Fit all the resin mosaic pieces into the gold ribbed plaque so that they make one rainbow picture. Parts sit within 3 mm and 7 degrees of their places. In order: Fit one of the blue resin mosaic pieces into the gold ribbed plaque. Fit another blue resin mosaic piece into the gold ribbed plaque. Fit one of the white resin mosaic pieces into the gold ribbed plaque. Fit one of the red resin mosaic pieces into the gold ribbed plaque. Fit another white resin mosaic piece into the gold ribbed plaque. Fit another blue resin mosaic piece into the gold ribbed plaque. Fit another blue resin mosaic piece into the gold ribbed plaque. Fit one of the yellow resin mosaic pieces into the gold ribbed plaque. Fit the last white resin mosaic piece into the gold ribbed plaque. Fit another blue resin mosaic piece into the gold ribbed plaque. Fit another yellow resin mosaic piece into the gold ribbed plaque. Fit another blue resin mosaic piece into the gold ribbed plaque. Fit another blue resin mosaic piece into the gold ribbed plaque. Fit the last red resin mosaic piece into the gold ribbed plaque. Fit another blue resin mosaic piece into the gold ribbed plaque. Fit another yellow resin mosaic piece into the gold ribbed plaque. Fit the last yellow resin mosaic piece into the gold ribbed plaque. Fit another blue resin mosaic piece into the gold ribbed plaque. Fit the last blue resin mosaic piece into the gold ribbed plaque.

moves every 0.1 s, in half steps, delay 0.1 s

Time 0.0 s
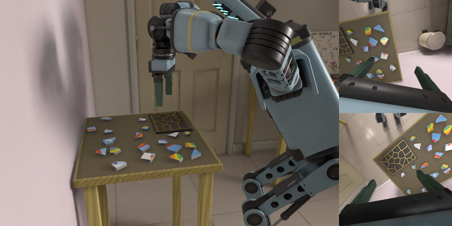C521 R499562579500600500477500403110e553525632 L494571469499600500477500403110e554524421

hold
R500494500e495508503 L500494500e504490501
R500478500e487514503 L500478500e507470504
R502460501e485506500 L500460500e511450507
R502450501501500502500e489494495 L502450501499500502500e512440509
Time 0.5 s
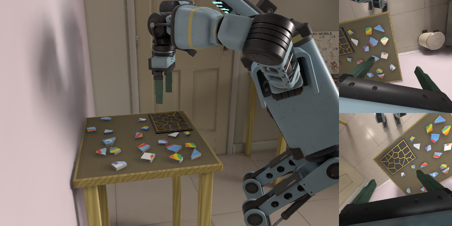C521 R500559579500600500477500403110e552526633 L494568469499600500477500403110e555521421

R500446500e492486492 L502446501e512442509
R500454500e494484490 L500454500e506448508
R500462500e496482493 L498462499e505452505
R498474499e495484495 L498472499e503454505
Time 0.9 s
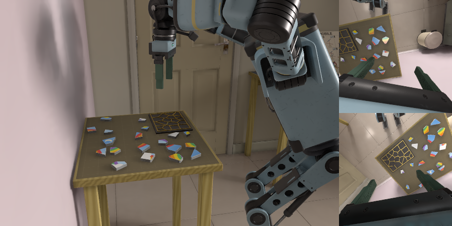C521 R500547579499600501477500403110e549522631 L494556469498600500477499403110e557506424

R498490499499500498500e495496497 L498488499501500498500e499466504
R498502501e498506501
Re498504499
hold
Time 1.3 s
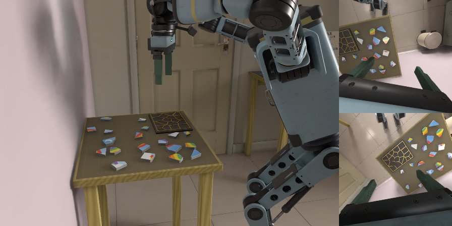C521 R499546579500600500477500403110e549522630 L494555469500600500477500403110e557501424

L502496501
hold
B501498499
B503494497
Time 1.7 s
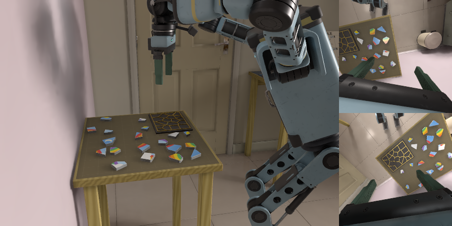C521 R499546579500600500477500403110e549522631 L494555469499600500477500403110e557502424

B506489495
B509484492
B511478490
B513474488
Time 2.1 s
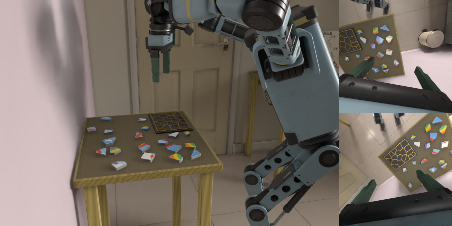C521 R499546587500600500475500403110e549522636 L491555477499600500476500403110e554502430

B515471486
B517468484
B518465483
B519464483
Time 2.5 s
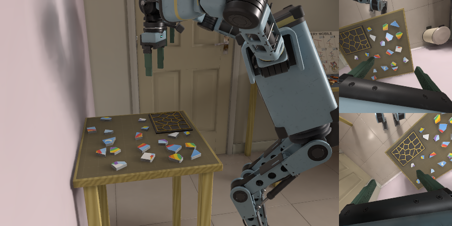C521 R497546607500600500471500404110e550522653 L485555498499600500471500404110e546502447

B519463482
B519463482
L500500500 B518465483
B517467484
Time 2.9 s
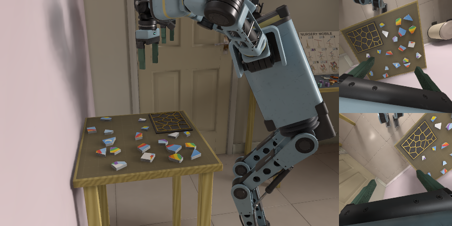C521 R497546632500600500466500406110e552522674 L478555523499600500466500406110e537502469

B516469485
B515472487
B513476489
B510481491
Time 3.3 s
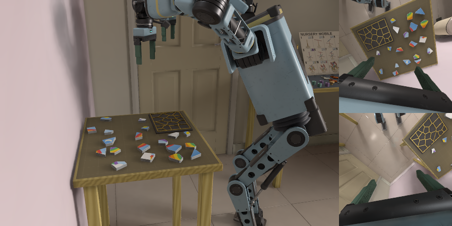C521 R497546652500600500462500408110e554522693 L474555544499600500462500407110e530502488

B507486493
B505491495
hold
hold
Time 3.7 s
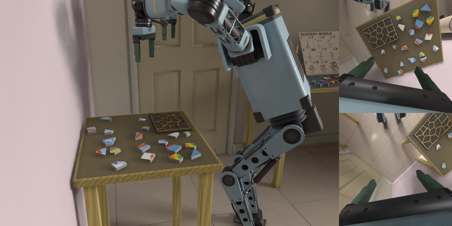C521 R498546660500600500460500408110e556522701 L473555553499600500460500408110e527502497

hold
hold
hold
hold
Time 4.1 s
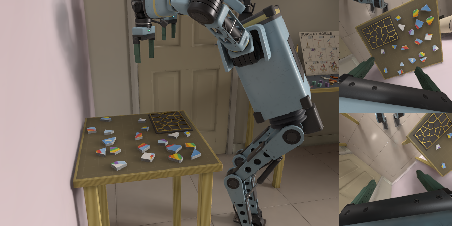C521 R498546659500600500460500408110e556522701 L473555552499600500460500408110e527502497

hold
hold
L494508492500496500500
L488518482500490500500
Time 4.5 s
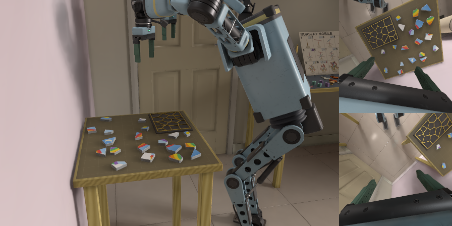C521 R498546660500600500460500408110e556522701 L472555552499600500461500408110e527502497

L479534470500482500500
L470548457500476500460
L461562446500470500460
L456572439500466500460
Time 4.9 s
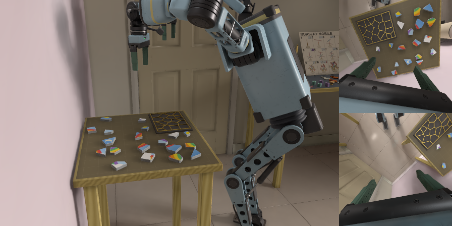C521 R498546660500600500460500408110e556522701 L467563545499600500475500403097e526505495

L455582436500464500500
L455588434500464500500
L455594434500464500500
L454598434498464501500
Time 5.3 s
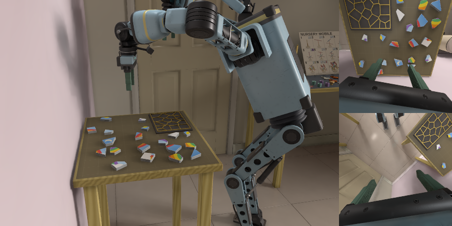C521 R498546660500600500460500408110e556522702 L457581531500600501502501400064e523513492

L453598436498464501500
L455596436499464502500
L455594434499464502500
L454592434499464502500
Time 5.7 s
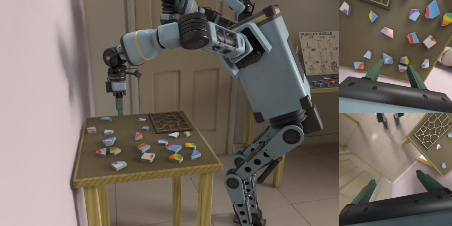C521 R498546660500600500460500408110e556522702 L446605515500600500532500405064e516524494

L455582436499464502500
L456574439500464500500
L460562448499470502500
L468552458499476502500
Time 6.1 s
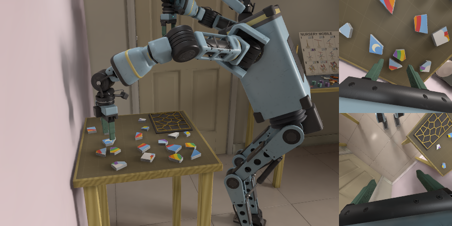C521 R498546660500600500460500408110e556522701 L438620503501600500554499416064e509533498

L476536473499484502500
L486524484499490502500
L493510494
hold
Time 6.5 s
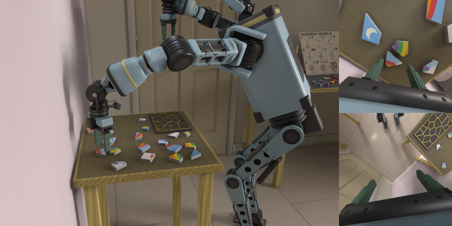C521 R498546660500600500460500408110e556522701 L434628497500600499563500422064e504541503

hold
L498514501502500501500
L495526503502498499500
L495528503
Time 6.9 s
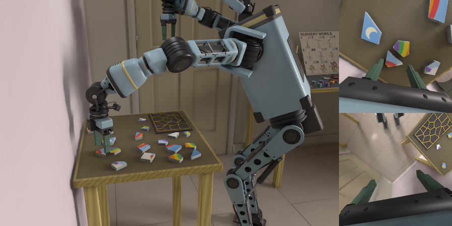C521 R498546660500600500460500408110e556522701 L433631497500600500563500422064e503544505

L498522501
L500514500
L500506500500500500483
hold
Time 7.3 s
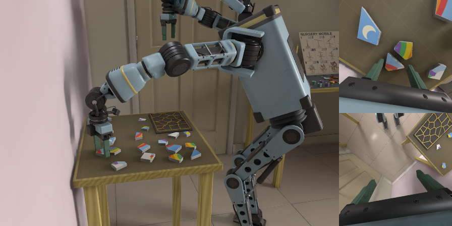C521 R498546660500600500460500408110e556522701 L433634498500600501563500422064e502547506

hold
hold
hold
L500492500499500502495
L501482502500502500500
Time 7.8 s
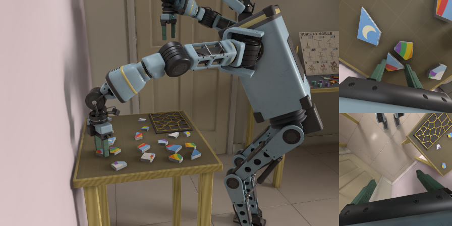C521 R498546660500600500460500408110e556522701 L433634498500600501563500422051e502547506

L508476510500512500500
L513474520500526500500
L522476533500544500500
L531480548501562498500
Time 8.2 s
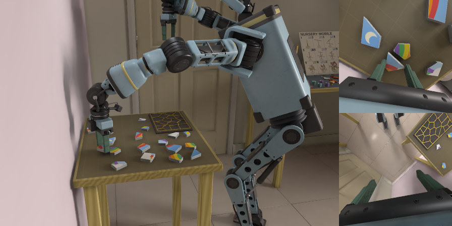C521 R498546660500600500460500408110e556522701 L434629500499600500555501417051e504542503

L539484562501578498500
L545488570501588498500
L549492573502594499500
L549496573502594499500e513480489
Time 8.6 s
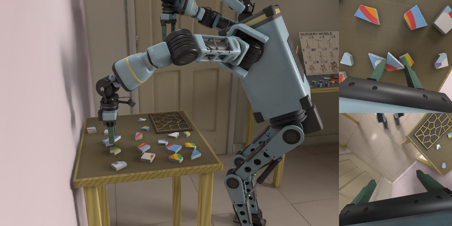C521 R498546660500600500460500408110e556522701 L442626512500600500502500400051e509535498

L546500574500594500500
L546500574500596500500
L548500575501596498500
L549500573501594498500
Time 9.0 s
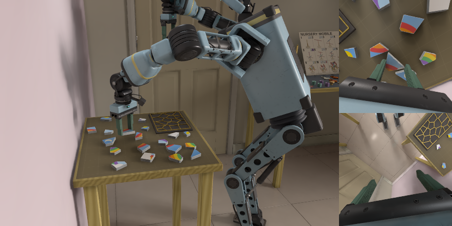C521 R498546660500600500460500408110e556522701 L453625528500600500435500424051e511531496

L546500574502594499500
L546500574502594501500
L547500573500594500500
L549498573500596500500
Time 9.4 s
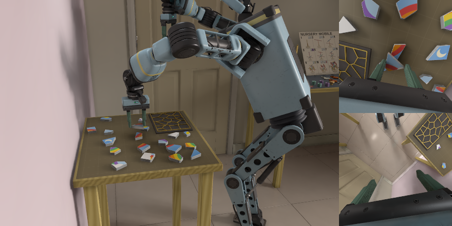C521 R498546660500600500460500408110e556522701 L463625544500600500401500485051e510530499

L549500573501596498500
L546500574501594498500
L546500574500594500500
L547500573502594501500
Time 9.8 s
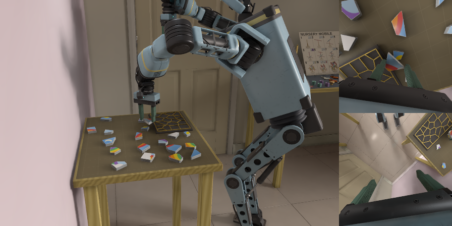C521 R498546660500600500460500408110e556522701 L474625561500600499416501554051e506527506

L549500573502596499500
L546498574501596498500
L548500575500596500500e477500554
L547500573502594501500e479518546
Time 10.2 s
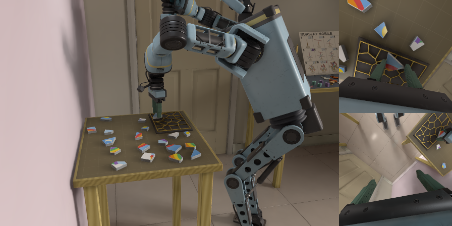C521 R498546660500600500460500408110e556522701 L484625577500600499473501596051e501525517

L547504573502594499500e478538536
L545506570501592498500e478532544
L539508562500580500500e481524547
L533512548502562501500e485528540
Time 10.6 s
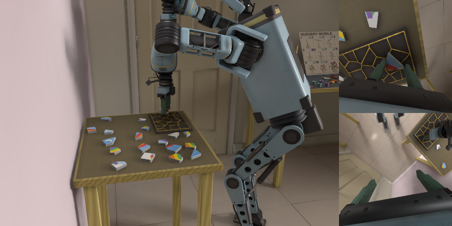C521 R498545659500600500460500408110e556522701 L494626593500600500543501590051e496530527

L522512533502542501500e491520525
L511506520502526501500e497510518
L504504507500512500500
L501502504500504500500
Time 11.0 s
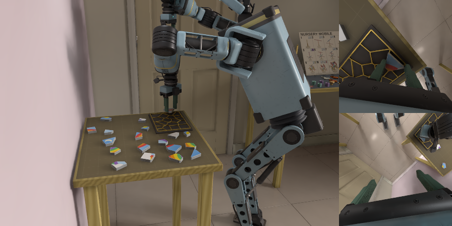C521 R498546660500600500460500408110e556522701 L500628600499600500571500570051e494535534

hold
hold
L501506498
L502512499
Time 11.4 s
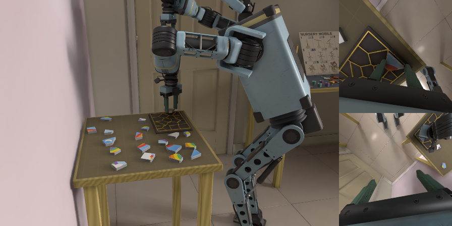C521 R498546660500600500460500408110e556522702 L500628601499600500573500569051e493535534

L502514501
L500512500
L498512499
L501508498
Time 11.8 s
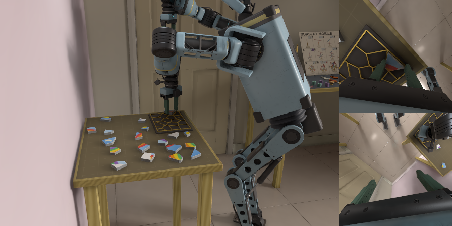C521 R498546660500600500460500408110e556522702 L500631601499600500573500569051e493536535

L501504498
hold
hold
L500500500500500500510
L500500500500500500506
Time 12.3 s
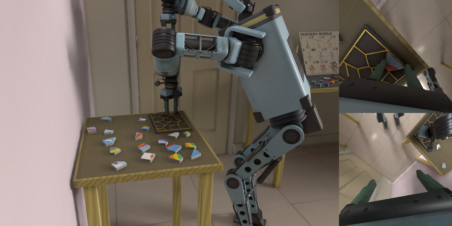C521 R498546660500600500460500408110e556522702 L500632601499600500573500569051e493537535

hold
hold
L500494500
L500484500
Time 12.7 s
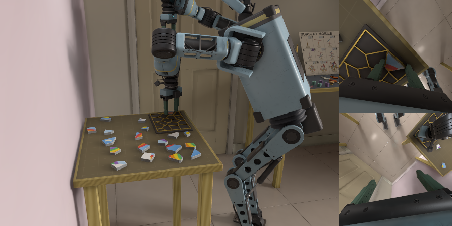C521 R498546660500600500460500408110e556522702 L500632601499600500573500569057e493536535

L493478496500494500500
L483478487500482500500
L465480474500466500500
L448484461500450500500
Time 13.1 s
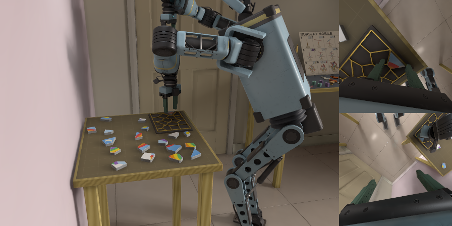C521 R498546660500600500460500408110e556522702 L497627599499600500566500575057e494534531

L429488448501432498495e513504445
L416492436500418500500e516508440
L409496430498410499500e516508448
L405498429498408499500e513508458
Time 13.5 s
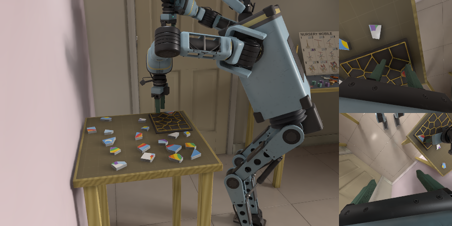C521 R498546660500600500460500408110e556522702 L484625589500600500526500597052e497534521

L404500427500406500500
L406500427499408502500
L407500430499410502500
L407500430498408499500
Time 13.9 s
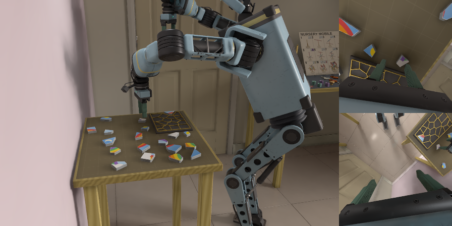C521 R498546660500600500460500408110e556522702 L463625573500600500457500590052e499536514

L407504430498408499500
L407510430499408502500
L414514436499416502500
L428516445499432502500
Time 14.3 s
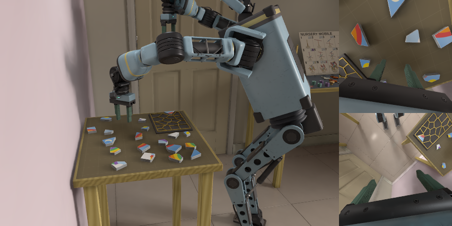C521 R498546660500600500460500408110e556522701 L440626556500600500406500533052e498541516

L446514461499450502500
L465512474499466502500
L481508487499482502500
hold
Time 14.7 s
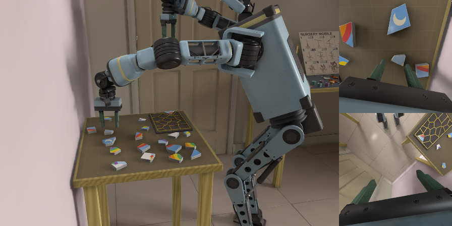C521 R498546660500600500460500408110e556522701 L431629549500600501400500501052e496544520

hold
L500500500498500499500
hold
hold
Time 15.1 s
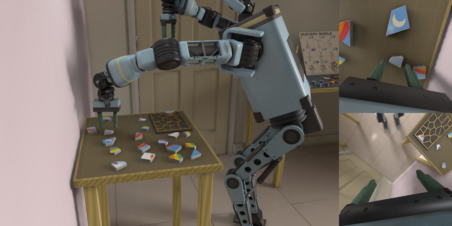C521 R498546660500600500460500408110e556522701 L430629548500600500400500498052e496545521

L500510500
L500520500
L500522500
L500516500
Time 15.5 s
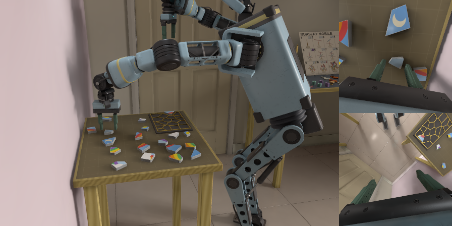C521 R498546660500600500460500408110e556522701 L430632548500600500400500498052e496546521

L500512500
L500506500500500500482
hold
hold
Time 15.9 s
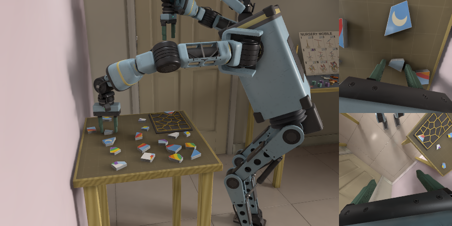C521 R498546660500600500460500408110e556522701 L430634548500600500400500498047e495548522

hold
L500498500
L500490500500500500495
L502480501
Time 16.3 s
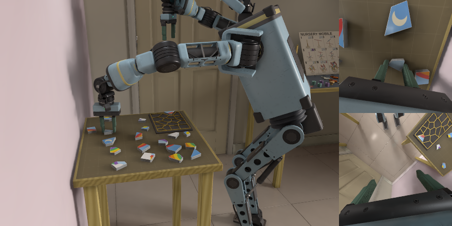C521 R498546660500600500460500408110e556522701 L430633548500600500400500498038e495547522

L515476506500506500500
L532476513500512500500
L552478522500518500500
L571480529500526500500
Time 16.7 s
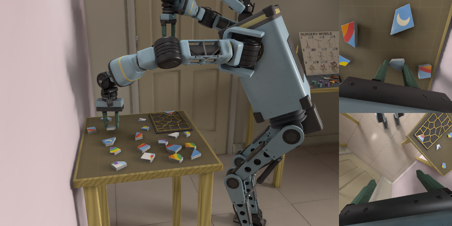C521 R498546660500600500460500408110e556522701 L434629550499600500400499504038e497543518

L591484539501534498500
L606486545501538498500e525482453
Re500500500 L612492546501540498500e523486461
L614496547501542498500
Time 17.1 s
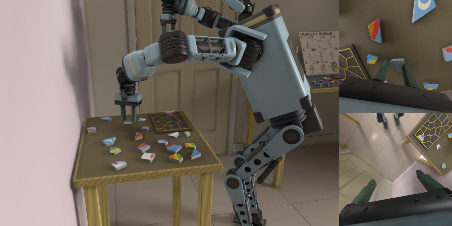C521 R498546660500600500460500408110e556522701 L458625559499600500406499534038e503536507

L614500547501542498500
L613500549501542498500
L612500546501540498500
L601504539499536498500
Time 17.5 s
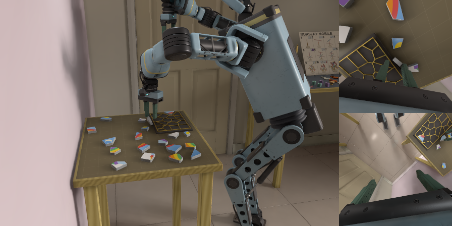C521 R498546660500600500460500408110e556522701 L481624570498600501421498561034e504533505

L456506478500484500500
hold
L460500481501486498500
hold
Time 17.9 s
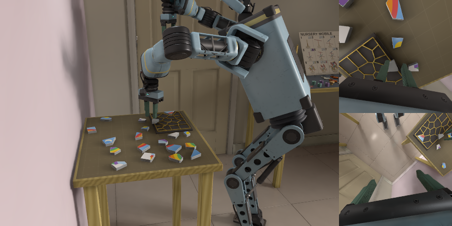C521 R498546659500600500460500408110e556522702 L476625567498600501417498556033e505533505

hold
L501500502500510500500
L501500504500522500500
L502500507501538498500
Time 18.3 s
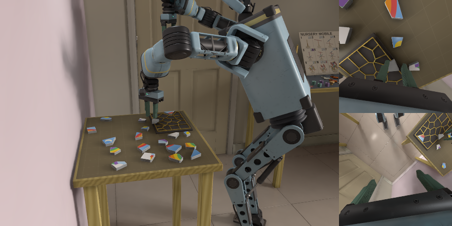C521 R498546660500600500460500408110e556522701 L476625568498600500420498560033e504533505

L504500509501552498520e498506501
L505502512500564500500e498506501
L507504512500572500500e497502505
L507506512501566498500e493504511
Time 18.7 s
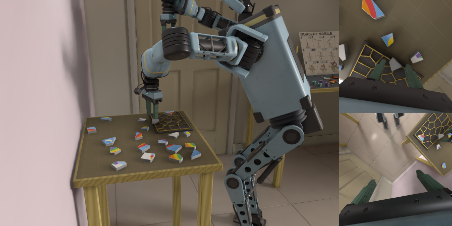C521 R498546660500600500460500408110e556522701 L477625570499600501451499587053e504534506

L504506509501554498500
L502506507500536500500
L503510503500522500500
L499502502500510500500
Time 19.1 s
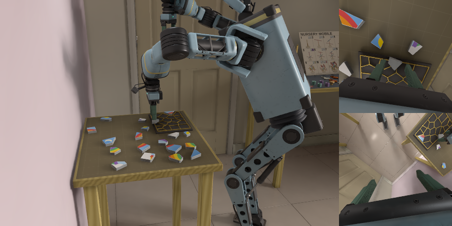C521 R498546660500600500460500408110e556522702 L478626572500600500485500599053e502534508

L500500500
L500500500500500500500
hold
R501502498500500500460 L500502500
R503510490498500501460e503500505 L500510500
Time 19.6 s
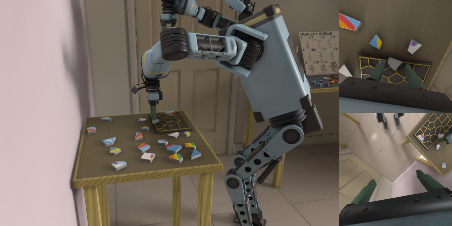C521 R498546660500600500460500408110e556522702 L478627572500600500488500599053e502534509

R503520480493500502460e508498510 L502520501
R505532464486500505460e514496518 L502522501
R507542450481500507460e509510521 L500518500500498500500
R510556439478500511466e502532523
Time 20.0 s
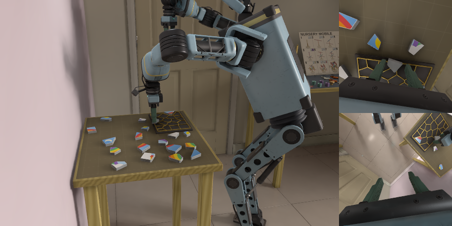C521 R499551654497600493460493409054e558522705 L479631572500600500487500599053e501536510

R508566430474500512500e498544522 L500506500500500500482
R507566427472500511500e496552522
R507564427472500511500 L500500500
R504564431474500512500 L501490498
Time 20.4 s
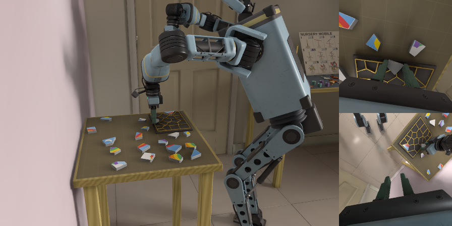C521 R500563641490597477461475411028e557530708 L479632572500600500487500599040e501537510

R500562430474500512500 L500480500
R498562429472498511500 L501472502503494497495
R498560431472498511500 L505466505505484491500
R495556432474500512500 L509466506510474486500
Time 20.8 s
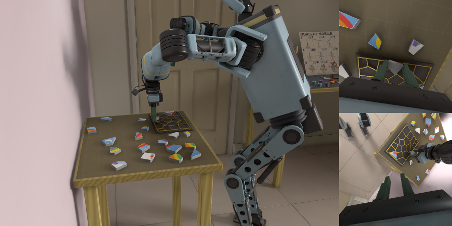C521 R501577625482589459465455418028e556543709 L479628572501600501485499599040e502535508

R493556432474500512500 L512466509513466483500
R491556433472500511500 L515468512516456477500
R490556435472500511500 L519472515519448474500
R488554437474500512500 L521478516522444473500
